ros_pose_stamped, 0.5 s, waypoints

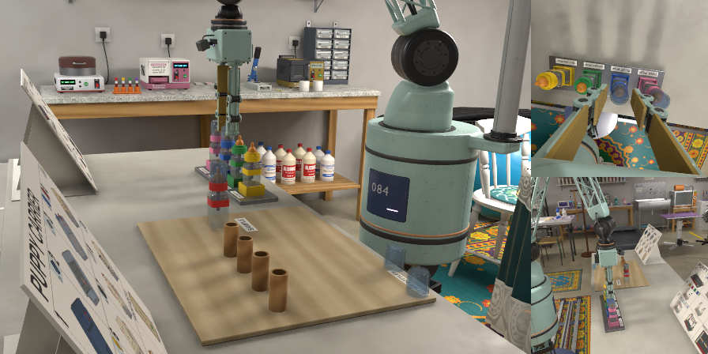R 399 -328 155, 0 0 -100, -29 -96 0, 48. Base. Camera 1316 834 418, -65 -71 -26, -75 67 3
pose: {position: {x: 0.3989, y: -0.3275, z: 0.1547}, orientation: {x: -0.989, y: 0.148, z: 0.002, w: 0.000}}
gripper: {position: 0.0485}
base: {forward: 0.0000, left: 0.0000, turn_left: 0.000}

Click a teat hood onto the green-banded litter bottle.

pose: {position: {x: 0.4172, y: -0.2552, z: 0.1927}, orientation: {x: -0.989, y: 0.148, z: 0.002, w: 0.000}}
gripper: {position: 0.0515}
base: {forward: 0.0000, left: -0.0001, turn_left: 0.000}
